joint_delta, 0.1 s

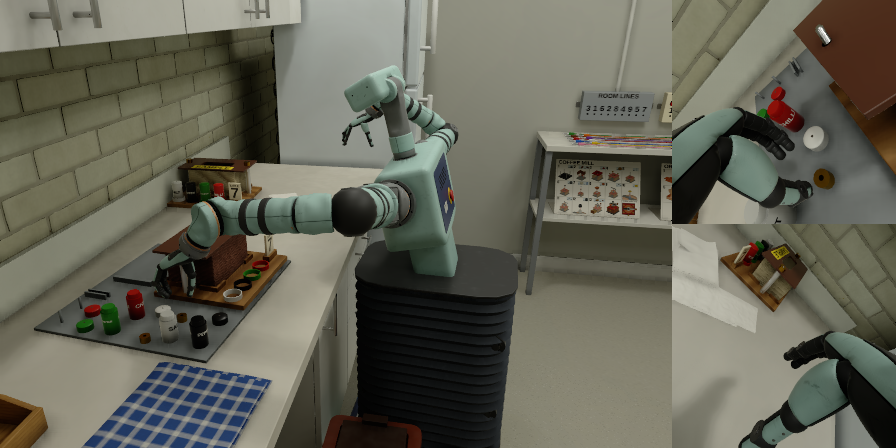R joints -30 83 88 133 137 -111 70, 326 -391 193, 0 0 -100, 100 0 0, 81, tips 13 -10 103, 18 89 104, 3 90 105. L joints 97 121 -91 104 107 -54 36, 472 551 80, 0 0 -100, -97 -24 0, 35, tips 13 -16 105, 20 -63 105, 5 -63 106. Torso joints 146. Base. Camera -151 1392 640, 28 -88 -38, -95 -30 -1

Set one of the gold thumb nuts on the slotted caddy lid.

R500500501500501499500500t500500500 L473493480513449550533501t500500500i500500500 B500500500
